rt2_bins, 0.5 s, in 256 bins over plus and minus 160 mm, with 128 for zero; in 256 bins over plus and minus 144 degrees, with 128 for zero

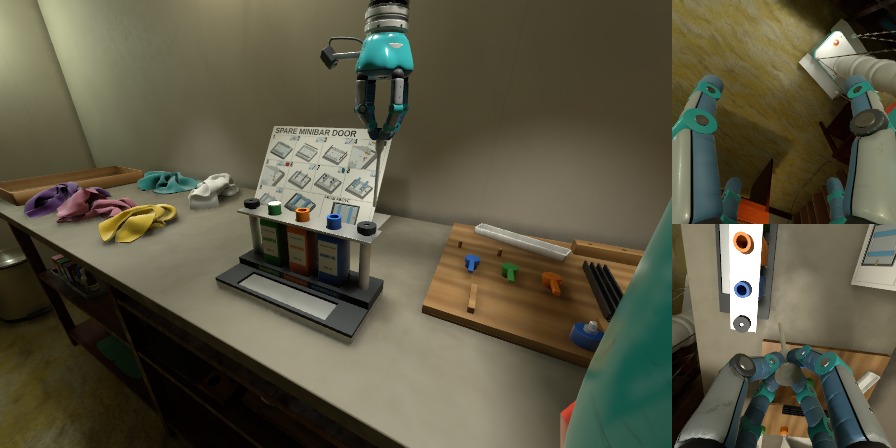R 401 -433 1082, 0 -1 -100, -38 -93 1, 9, tips 0 -9 123, 13 0 124, 0 13 124, -9 0 123. L 346 301 1221, 0 0 -100, 0 -100 0, 126, tips 0 73 123, 73 0 123, 0 -73 123, -73 0 123. Base. Head -46 23. Camera 141 -66 1112, 64 -66 -39, -72 -70 0

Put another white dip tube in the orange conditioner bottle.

0 186 196 134 128 128 128 255 128 128 128 128 128 128 128 128 128 128 128 128 128 128 128 128 128 128 0 128 128 128 128 128 128 128 128 128 128 128 128 128 128 128 128 128
